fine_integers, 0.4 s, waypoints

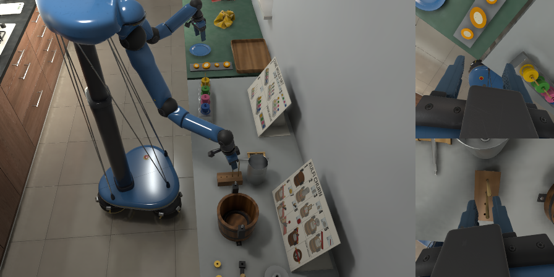R 402 -598 144, 23 -1 -97, -6 -100 0, 26. L 590 307 295, 12 2 -99, 18 -98 0, 63. Base. Camera -139 -1566 1587, 25 61 -75, 92 -38 0
40239,-59768,14424,31121,-1012,3578,2611,58992,30686,29491,-31107,-2786,-1893,6332,0,0,0

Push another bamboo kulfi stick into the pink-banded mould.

40246,-59777,14423,31117,-1017,3578,11,59002,30693,29483,-31112,-2787,-1890,6332,1,-6,-2
